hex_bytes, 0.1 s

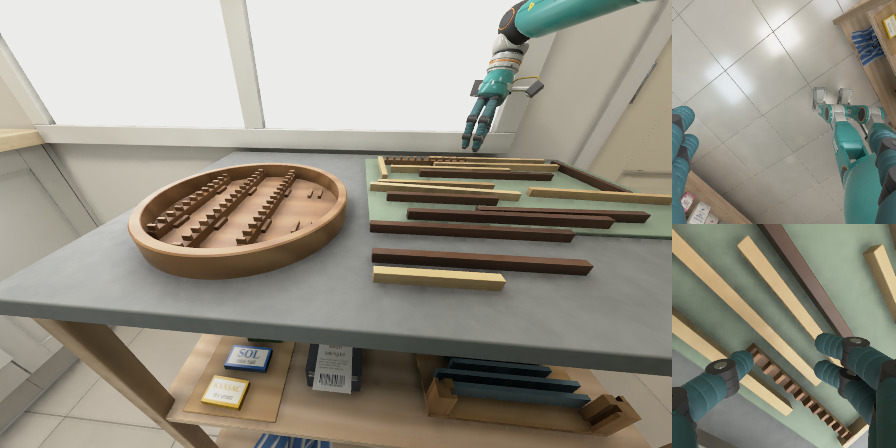R 332 126 556, -19 96 -21, -64 -28 -71, 46, tips 0 -32 145, 12 31 147, -12 31 147. L -433 -116 -230, 1 100 0, 69 -1 72, 126, tips 0 75 145, 12 -74 147, -12 -74 147. Base. Head -46 33. Camera 196, 0 54 84, 100 0 0

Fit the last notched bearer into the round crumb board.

7AD8287FF85282D77AB998008687F88007988018007887FF800800800800800800000800800800800800800800800800800800800800800
